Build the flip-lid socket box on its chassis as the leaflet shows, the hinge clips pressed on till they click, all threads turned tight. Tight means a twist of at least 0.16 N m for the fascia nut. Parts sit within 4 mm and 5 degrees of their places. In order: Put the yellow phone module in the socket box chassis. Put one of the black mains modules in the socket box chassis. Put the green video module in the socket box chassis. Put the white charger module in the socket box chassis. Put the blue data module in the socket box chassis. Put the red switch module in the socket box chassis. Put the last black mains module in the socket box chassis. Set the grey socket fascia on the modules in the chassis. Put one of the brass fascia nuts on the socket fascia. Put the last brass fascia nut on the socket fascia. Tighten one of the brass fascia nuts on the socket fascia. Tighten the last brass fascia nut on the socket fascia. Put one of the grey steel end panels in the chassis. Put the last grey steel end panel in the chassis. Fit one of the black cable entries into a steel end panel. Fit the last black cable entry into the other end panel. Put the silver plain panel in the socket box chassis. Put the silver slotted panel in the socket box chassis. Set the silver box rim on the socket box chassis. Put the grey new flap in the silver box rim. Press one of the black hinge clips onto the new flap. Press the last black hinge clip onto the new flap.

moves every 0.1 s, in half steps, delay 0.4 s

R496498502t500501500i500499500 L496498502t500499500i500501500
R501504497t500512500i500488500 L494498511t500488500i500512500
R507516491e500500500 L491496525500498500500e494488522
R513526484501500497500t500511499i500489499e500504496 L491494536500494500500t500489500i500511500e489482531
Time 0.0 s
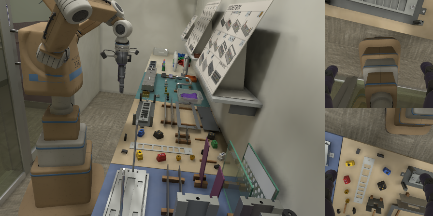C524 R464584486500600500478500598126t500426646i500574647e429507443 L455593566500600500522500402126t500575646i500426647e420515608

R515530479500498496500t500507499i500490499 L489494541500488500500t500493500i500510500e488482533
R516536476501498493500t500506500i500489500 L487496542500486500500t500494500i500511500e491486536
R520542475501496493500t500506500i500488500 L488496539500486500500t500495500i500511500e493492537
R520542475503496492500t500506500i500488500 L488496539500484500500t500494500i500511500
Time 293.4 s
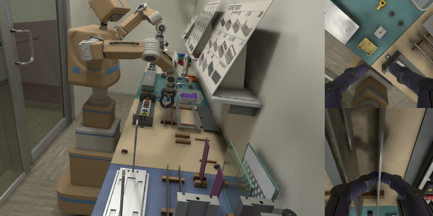C524 R525645576496595531400495504000t500494645i500507646e492549520 L504590648500600500568500427032t500524646i500476647e470509690

R495452498
R492448497499500498500
R487448499
R476450499
R454448499500500500500
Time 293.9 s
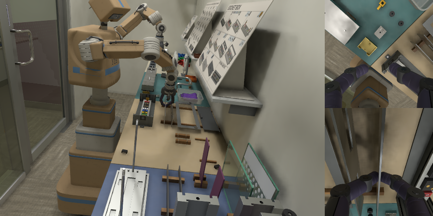C524 R525641576496595531400495504000t500494645i500507646e491547519 L504590648500600500568500427032t500524646i500476647e470509690

R433444499501500497500
R413446499
R400456499499500498500e479460465
R394468500e482466477
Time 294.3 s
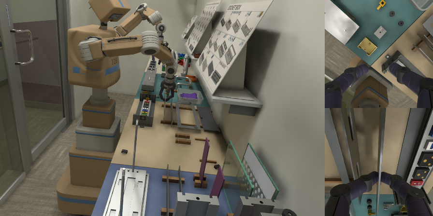C524 R522631576497595531400496504000t500494645i500507646e490539516 L504590648500600500568500427032t500524646i500476647e470509690

R390478499500500500500e485474484
R392490500500500500500e490482496
R397500501500498500500e495488504
R414510500500498500500e501498513
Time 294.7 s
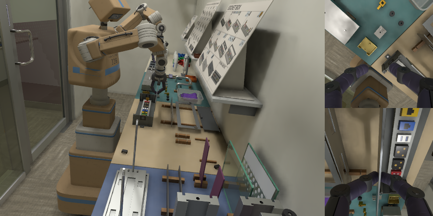C524 R506621576500595531400498504000t500494645i500507646e486531508 L504589648500600500568500427032t500524646i500476647e470509690

R437516500e507506517
R459522499500500500500e510514515
R474522500e510516513
R487514499e507512506
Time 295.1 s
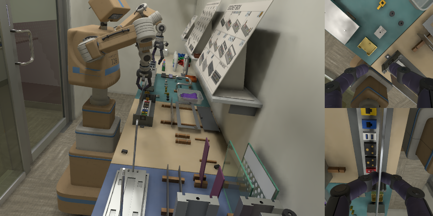C524 R484619577501595531400500504000t500494645i500507646e483526507 L504590648500600500568500427032t500524646i500476647e470510690

hold
R497498499
hold
hold
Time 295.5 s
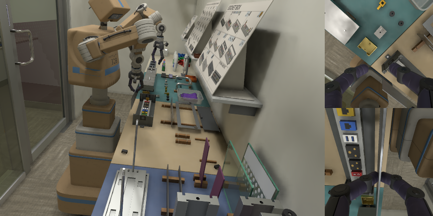C524 R475624577501595531400500504000t500494645i500507646e485528511 L504590648500600500568500427032t500524646i500476647e470510690

hold
hold
R498498501
hold
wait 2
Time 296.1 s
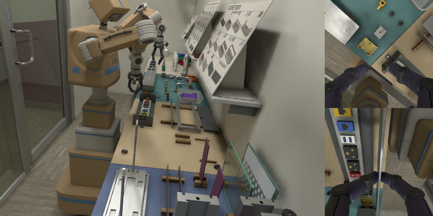C524 R474625577501595531400500504000t500494645i500507646e485528511 L504590648500600500568500427032t500524646i500476647e470509690

R514500497501498502500
R529504497502498506500
R529508497500498506500
R521512498500500504500
R510514498
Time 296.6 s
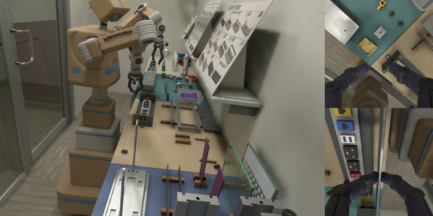C524 R474625577501595531400500504000t500494645i500507646e485528511 L504590648500600500568500427032t500524646i500476647e470509690

R501514497
R497514499
R497514499
R497510499
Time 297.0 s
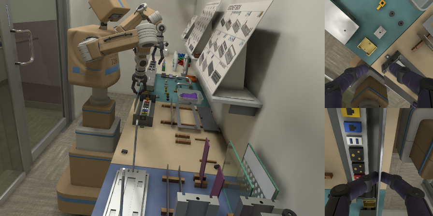C524 R480627577497595531400496503000t500494645i500507646e486532508 L504590648500600500568500427032t500524646i500476647e470509690

hold
hold
hold
R497514499
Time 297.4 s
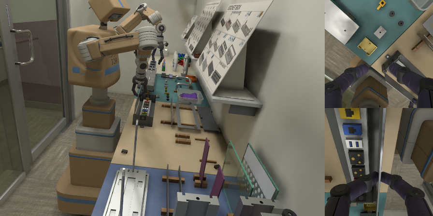C524 R480631577497595531400496503000t500494645i500507646e487535509 L504589648500600500568500427032t500524646i500476647e470509690

R497532499
R497546499
R500548500e511540511
R497540499e509532505
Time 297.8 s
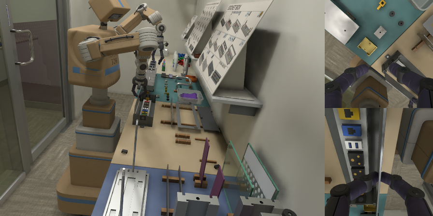C524 R480632576497595531400496503000t500494645i500507646e488536509 L504590648500600500568500427032t500524646i500476647e470509690

R497528499e505524502
R497512499e503512501
hold
hold
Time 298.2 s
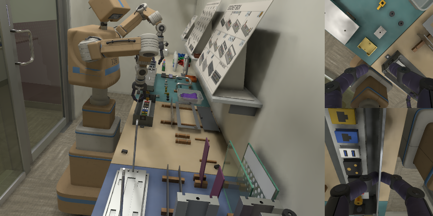C524 R480641577497595531400496503000t500494645i500507646e490543510 L504590648500600500568500427032t500524646i500476647e470509690

hold
R497498499t500518490i500472483
Rt500507497i500490495
Rt500499500i500501500
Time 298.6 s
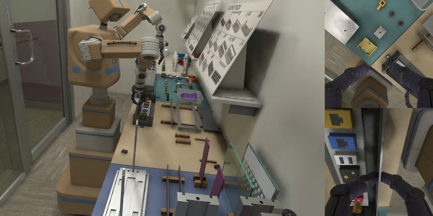C524 R480645577497595531400496503000t500494645i500507646e491546511 L504589648500600500568500427032t500524646i500476647e470509690

Rt500497500i500503500
Rt500495500i500504500
Rt500493500i500506500
hold
hold
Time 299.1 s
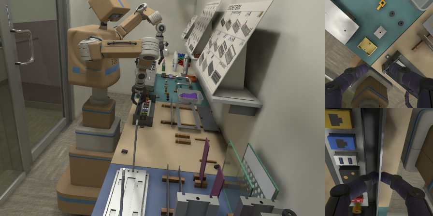C524 R480645577497595531400496503000t500493645i500508646e491546511 L504590648500600500568500427032t500524646i500476647e470509690

R499496498
R499484498
R498472496
R498466494
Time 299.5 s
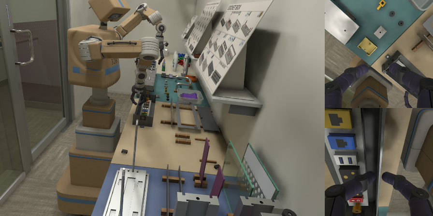C524 R480645577497595531400496503011t500486646i500513646e491546511 L504590648500600500568500427032t500524646i500476647e470509690

R498466496
R497478497
hold
hold
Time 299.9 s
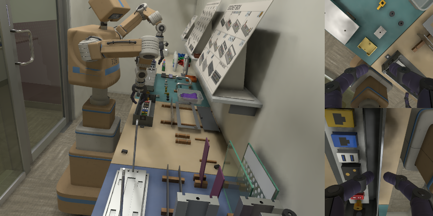C524 R480642576497595531400496503013t500485646i500515646e490544510 L504590648500600500568500427032t500524646i500476647e470509690

hold
R503486501t500498500i500502500
R508472499
R521466498
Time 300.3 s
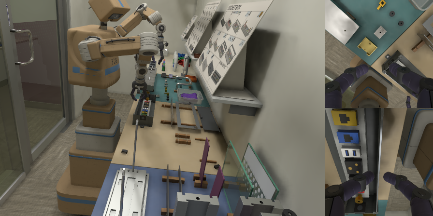C524 R480638576497595531400496503014t500485646i500515646e489540509 L504590648500600500568500427032t500524646i500476647e470509690

R533468497
R559470496
R578476494501500502500e494488496
R590484494
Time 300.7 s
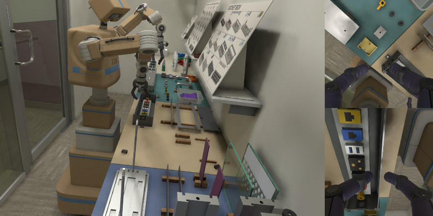C524 R482634576497595531400496503017t500483646i500516646e489539508 L504590648500600500568500427032t500524646i500476647e470509690

R598492493
R590502494
R578506494
R558506498
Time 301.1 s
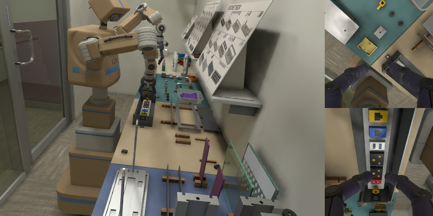C524 R495629575496595531400495503017t500483646i500517646e487535506 L504590648500600500568500427032t500524646i500476647e470509690

R547506498
R546508496
R550510497
R547510498
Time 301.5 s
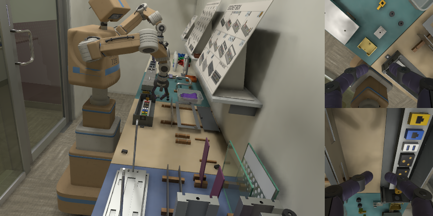C524 R514630574496595532400494503017t500483646i500517646e488537509 L504590648500600500568500427032t500524646i500476647e470509690

R540510497
R540512497
R540512499
R536512498
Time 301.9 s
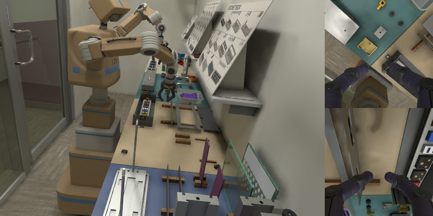C524 R524632573496595532400495503017t500483646i500517646e490541514 L504590648500600500568500427032t500524646i500476647e470509690

R529508497
R516504498
hold
hold
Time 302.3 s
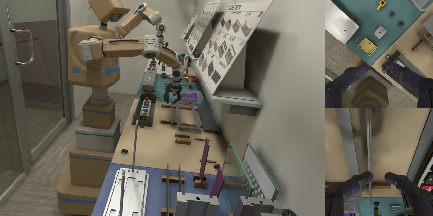C524 R533635573496595532400495503017t500483646i500517646e491545520 L504590648500600500568500427032t500524646i500476647e470509690

hold
R497498499498500501500
hold
R498502501
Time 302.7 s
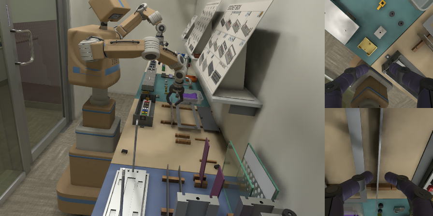C524 R536637573496595532400495503017t500483646i500517646e492548523 L504590648500600500568500427032t500524646i500476647e470509690

R497510503
R496522506
R497528508
R497526508500502500500
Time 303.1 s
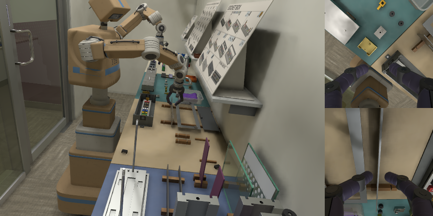C524 R537637573496595531400495503017t500483646i500517646e492548524 L504590648500600500568500427032t500524646i500476647e470509690

R494524507
R495516504
hold
hold
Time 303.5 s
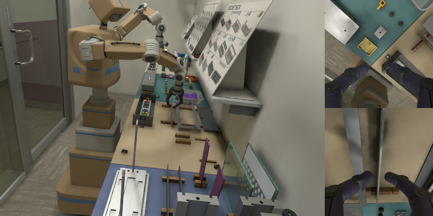C524 R537642575496595531400494503017t500483646i500517646e492551526 L504590648500600500568500427032t500524646i500476647e470509690

Rt500504500i500496500
hold
Rt500504500i500496500
Rt500504500i500495500
Rt500504500i500495500
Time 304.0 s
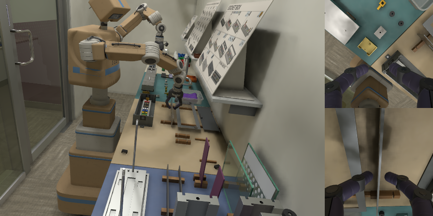C524 R536645576496595531400494504017t500483646i500517646e492554528 L504590648500600500568500427032t500524646i500476647e470509690

Rt500504500i500495500
Rt500504500i500495500
Rt500504500i500495500
Rt500499500i500499499
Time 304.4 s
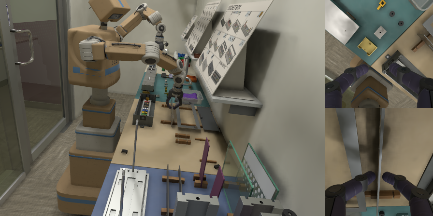C524 R536645576496595531400494504009t500487646i500512646e492554528 L504590648500600500568500427032t500524646i500476647e470509690

Rt500509495i500485492
Rt500519489i500471482
Rt500526484i500464474
Ri500465476
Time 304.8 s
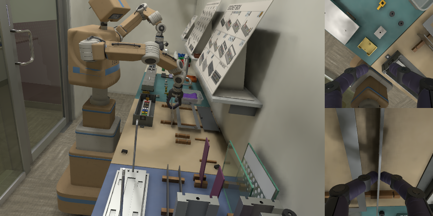C524 R536645576496595531400494504000t500491646i500508647e492554528 L504590648500600500568500427032t500524646i500476647e470509690

hold
hold
R497496497
hold
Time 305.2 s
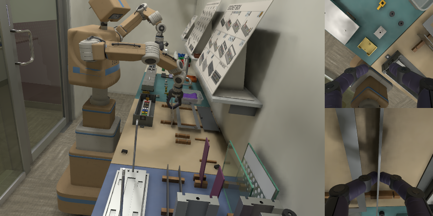C524 R536645576496595531400494504000t500493645i500506645e492554528 L504590648500600500568500427032t500524646i500476647e470509690

R497494497
hold
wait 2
R495482498
R495466498
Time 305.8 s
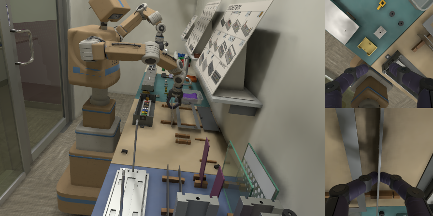C524 R536645576496595531400494504000t500493645i500506645e492554528 L504590648500600500568500427032t500524646i500476647e470509690

R495458498
R491454499
R478452498
R464450497499500498500
R460456497501498497500
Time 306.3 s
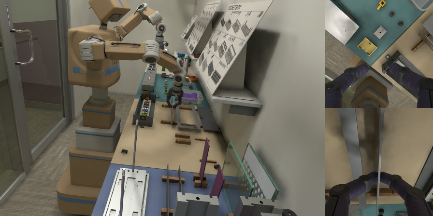C524 R536642575496595531400495504000t500493645i500506645e492551527 L504590648500600500568500427032t500524646i500476647e470509690

R458464498501498497500
R452468498501500497500
R443468497499500498500
R436470496499500498500
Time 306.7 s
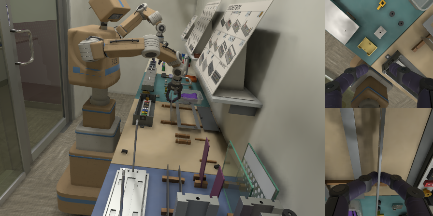C524 R533633576497595530400496504000t500493645i500506645e491544522 L504590648500600500568500427032t500524646i500476647e470509690

R435476498499500498500
R447490498
R467504498500498500500
R482508499
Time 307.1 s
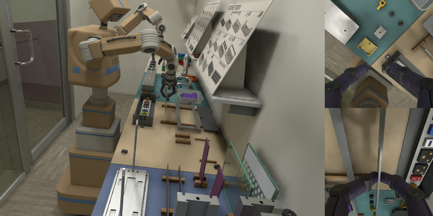C524 R523626575499595531400498504000t500493645i500506645e489537514 L504590648500600500568500427032t500524646i500476647e470509690

hold
hold
hold
hold
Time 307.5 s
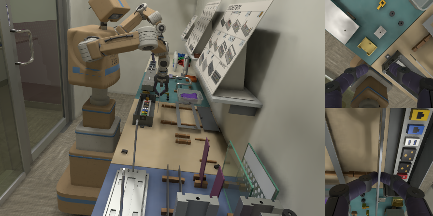C524 R513624575501595530400500504000t500493645i500506645e487535509 L504589648500600500568500427032t500524646i500476647e470509690

hold
R498498501
hold
hold
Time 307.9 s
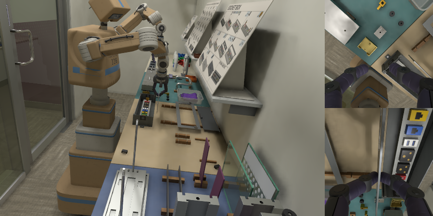C524 R512625575500595530400499503000t500493645i500506645e488535508 L504590648500600500568500427032t500524646i500476647e470509690

hold
R482500499
R470502499501500502500
R468508500502500504500
R475512502
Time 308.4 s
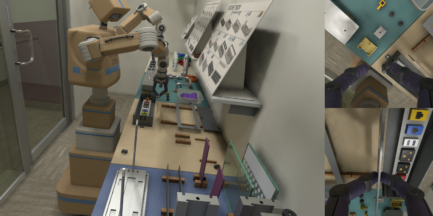C524 R512625575500595530400499503000t500493645i500506645e488535509 L504590648500600500568500427032t500524646i500476647e470509690

R486514502
R494514500
R497516499
R497516499
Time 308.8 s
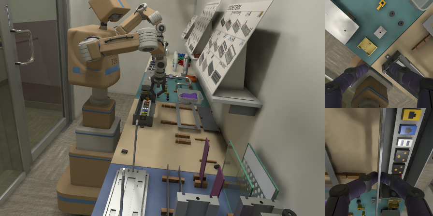C524 R508626575499595531400498503000t500493645i500506645e488536507 L504589648500600500568500427032t500524646i500476647e470509690

R497510499
hold
hold
hold
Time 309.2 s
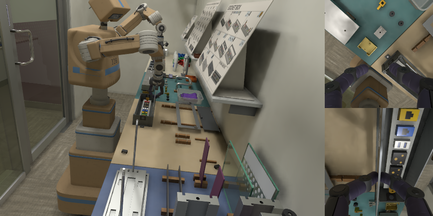C524 R506630576498595531400497503000t500493645i500506645e488539508 L504590648500600500568500427032t500524646i500476647e470509690

R497512499
R497530499
R497546499
R499550498
R499542498
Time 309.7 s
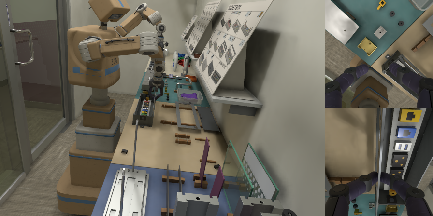C524 R506632576498595531400497503000t500493645i500506645e489540508 L504590648500600500568500427032t500524646i500476647e470509690

R497526499500500500500
R496512500
R497502499
hold
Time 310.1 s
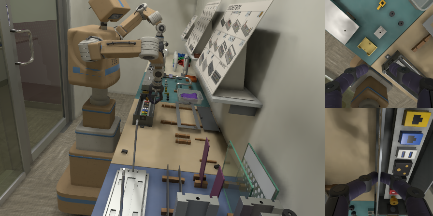C524 R506641576498595531400497503000t500493645i500506645e490546509 L504590648500600500568500427032t500524646i500476647e470509690

hold
Rt500512494i500481490
Rt500501500i500499500
Rt500498500i500502500
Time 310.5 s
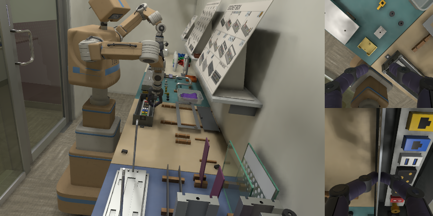C524 R506645576498595531400497503000t500493645i500506645e491549510 L504590648500600500568500427032t500524646i500476647e470509690

Rt500496500i500504500
R497498499t500494500i500506500
Rt500493500i500507500
Rt500496501i500505501
hold
R497490499
R498478496
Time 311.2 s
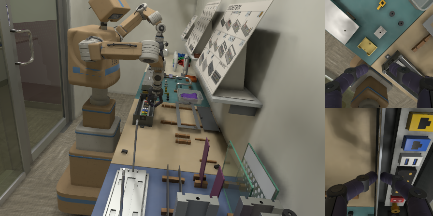C524 R506645576498595531400497503005t500489645i500510646e491549510 L504590648500600500568500427032t500524646i500476647e470509690

R498468496
R498464496
R497470497
hold
